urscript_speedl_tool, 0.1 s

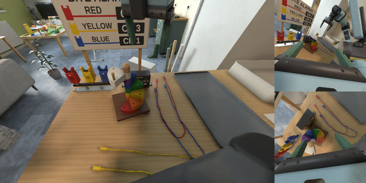R 31 99 304, 12 97 21, 85 1 -52, 95. L -358 92 5, 73 7 68, 67 -23 -70, 110. Base. Head -15 46. Camera 421, 0 72 69, 100 0 0

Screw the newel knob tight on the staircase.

speedl(in_tool([0.042, 0.091, -0.021, 0.29, 0.32, -1.01]), a=5) # right
rq_move(18) # right
speedl(in_tool([0.000, 0.000, 0.000, 0.00, 0.00, 0.00]), a=5) # left
rq_move(0) # left
set_base([0.000, 0.000, 0.00])
set_head([0.00, 0.00])
